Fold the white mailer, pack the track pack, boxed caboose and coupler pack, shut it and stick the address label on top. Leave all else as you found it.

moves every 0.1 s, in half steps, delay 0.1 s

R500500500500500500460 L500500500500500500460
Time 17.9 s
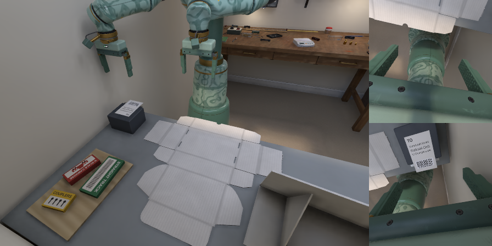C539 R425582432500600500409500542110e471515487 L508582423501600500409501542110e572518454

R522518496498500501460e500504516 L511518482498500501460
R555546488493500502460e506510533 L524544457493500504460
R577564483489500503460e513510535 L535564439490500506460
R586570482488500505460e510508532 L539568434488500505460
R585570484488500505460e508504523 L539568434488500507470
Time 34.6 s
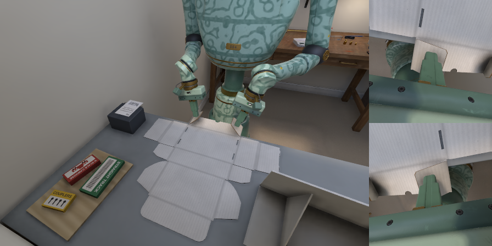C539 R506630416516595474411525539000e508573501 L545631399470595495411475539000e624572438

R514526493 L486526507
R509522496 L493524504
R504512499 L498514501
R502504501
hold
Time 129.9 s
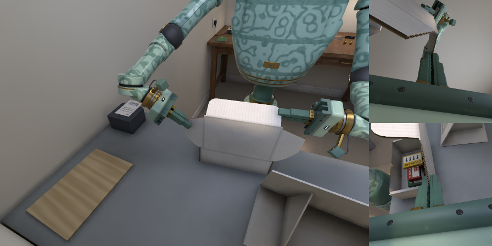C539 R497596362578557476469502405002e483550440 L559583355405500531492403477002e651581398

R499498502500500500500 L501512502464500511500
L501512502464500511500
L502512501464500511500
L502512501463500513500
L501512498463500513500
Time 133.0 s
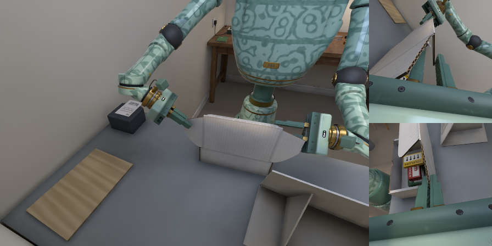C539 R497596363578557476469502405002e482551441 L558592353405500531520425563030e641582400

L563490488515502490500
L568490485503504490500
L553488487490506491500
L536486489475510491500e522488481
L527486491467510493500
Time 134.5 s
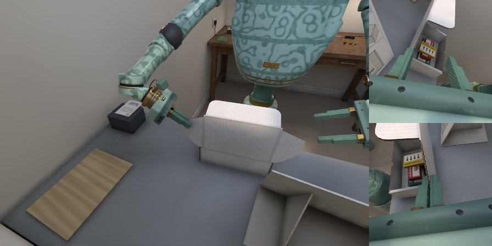C539 R497596363578557476469502405002e482551441 L581587341417545534524474593059e656574387

L499508481467508493500e481498495
L492512485472506495500
L479520494481506495500
L467526501486504496500
L456532511
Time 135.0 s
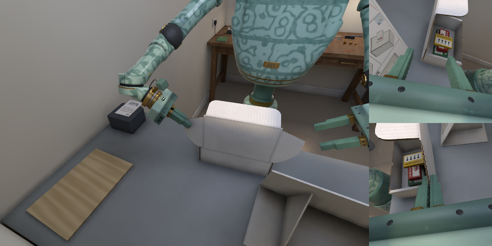C539 R497596363578557476469502405002e482551441 L577592338422557527531497595059e649574387

L452536516
L470524513498498499500
L490508506
hold
hold
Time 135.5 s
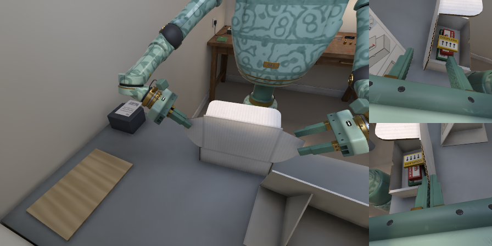C539 R497596363578557476469502405002e482551441 L570597340422558526530498595059e645576389

hold
hold
L499498502
hold
hold
L502498501
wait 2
L499498502e522492487
Le548482474
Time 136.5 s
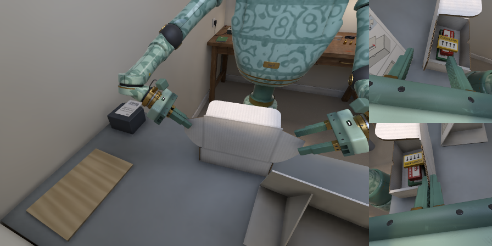C539 R497596363578557476469502405002e482551441 L570596340422558526530498595059e647575389

Le561474465
L502498501e560468462
Le554464463
Le547460463
L501498502502502501500e541456463
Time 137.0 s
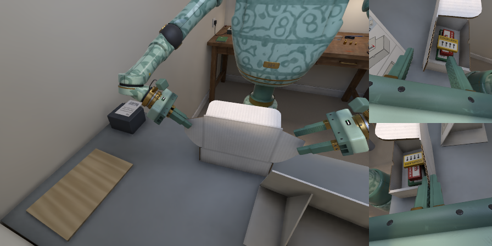C539 R497596363578557476469502405002e482551441 L570596340423558526530498595059e661567379

Le537454464
Le532452465
Le527450468
Le521450468
L502500501500498500500e514462477
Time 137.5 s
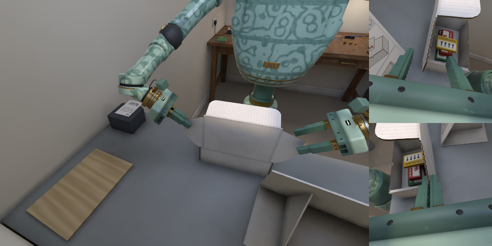C539 R497596363578557476469502405002e482551441 L570596340423558526531498595059e669554370

hold
hold
hold
L499500496499504502460
L498500493499506502460
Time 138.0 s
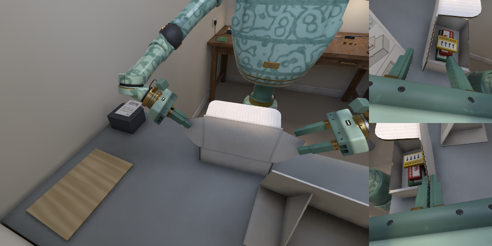C539 R497596363578557476469502405002e482551441 L570597339423557527532498595045e669552369

L497498495499504502460
R501498502500502500500 L500498500500500500470
R505498505498514501500 L502500507498484499500
R507498512498530501500 L503502513498470499500
R510498517498536499500 L503502519498464499500
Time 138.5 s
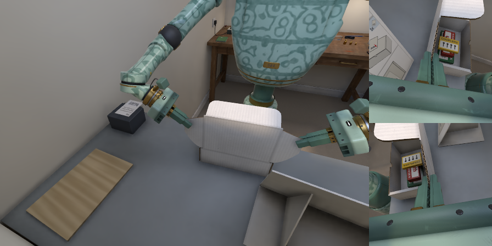C539 R498596364573558464455500410002e479554450 L570596340420557516519500598002e673552371

R510498515498538499500 L503502521498462499500
R510498511498538499500 L501504519500462500500
R511498513498538499500 L501504519500464500500
R511498513498538499500 L499504520500464500500
R511500511499538498500 L496504522501464498500
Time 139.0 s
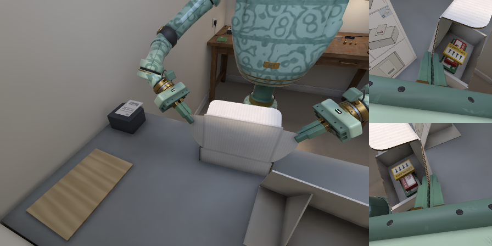C539 R500596368555557439427498432002e476558471 L570596345419556485484502599002e683552375

R512500509501536498500 L495504519502464499500
R512498509500536500500 L495504519502464501500
R514500510500536500500 L493504517500464500500
R514500508501536498500 L491504516500464500500
R515500506501536498500 L492506514500466500500
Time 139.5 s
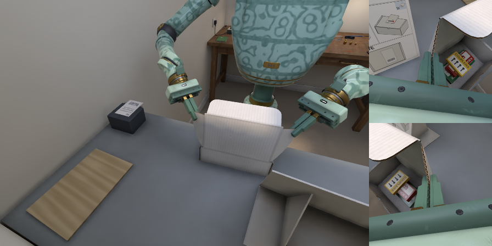C539 R503596370533556424409498458002e476559483 L569596349427556460453502588002e679568389

R517500505499536498500 L490506514499466502500
R517502505497534497500 L490506514498464501500
R517504505497534497500 L490508514498464501500
R517504505497534497500 L492508514498464501500
R519506505497536497500 L492510514498464501500
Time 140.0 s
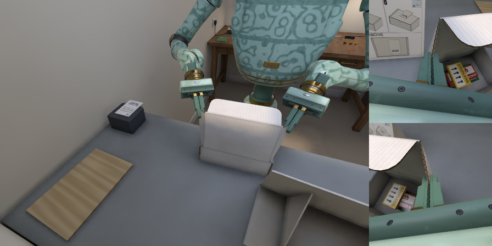C539 R507596372505553415400497492002e493574489 L567596353443552437426502568002e666582408

R519510507495536497500 L493514517498464501500
R520514510495534497500 L492518521498464501500
R521518514495534497500 L496524524497464503500
R520526518493532494500 L499534529499466504500
R520542524491526495500 L505550535497474505500
